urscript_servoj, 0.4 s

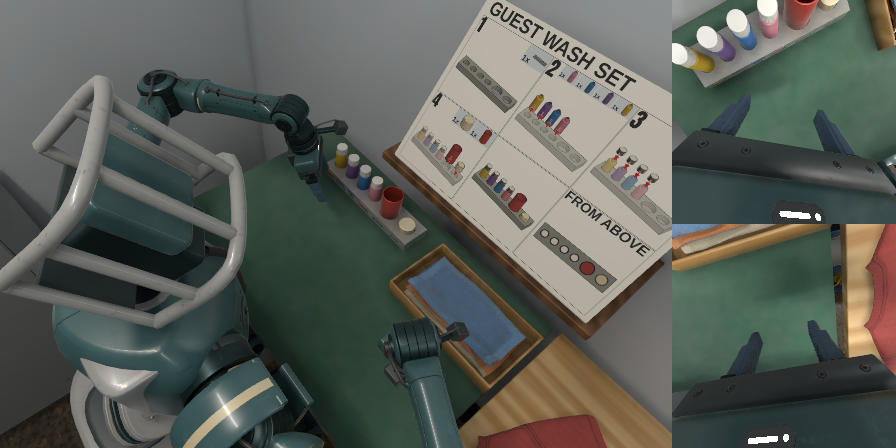R joints 113 78 -108 139 -92 84 -119, 328 -275 122, 17 0 -99, 0 -100 0, 64. L joints 89 53 -82 113 85 -79 21, 469 175 138, 25 -20 -95, -64 -77 0, 89. Torso joints 276. Base. Camera 41 -383 939, 38 45 -81, 79 -61 4
servoj([1.9687, 1.3580, -1.8813, 2.4347, -1.6029, 1.4743, -2.0715]) # right
rq_move(106) # right
servoj([1.5473, 0.9262, -1.4286, 1.9755, 1.4877, -1.3860, 0.3636]) # left
rq_move(49) # left
set_torso([0.276])
set_base([0.000, 0.000, 0.0000])

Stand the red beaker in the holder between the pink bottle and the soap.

servoj([1.5473, 1.0526, -1.4172, 2.1391, 1.4848, -1.4356, 0.5238]) # left
rq_move(40) # left
